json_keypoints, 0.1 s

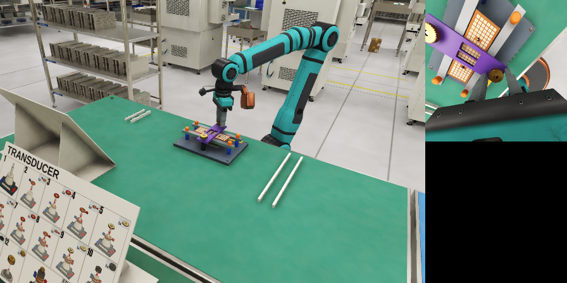R 304 -268 887, 1 0 -100, -89 -46 0, 38. Camera 1453 -149 1460, -86 -11 -50, -16 99 6
{"arm": {"points": [303.3, -267.3, 1007.4, 329.8, -254.1, 887.5, 278.2, -281.1, 887.3]}}

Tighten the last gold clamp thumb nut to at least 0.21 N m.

{"arm": {"points": [303.7, -267.2, 1007.3, 329.5, -253.5, 887.3, 278.5, -281.6, 887.3]}}
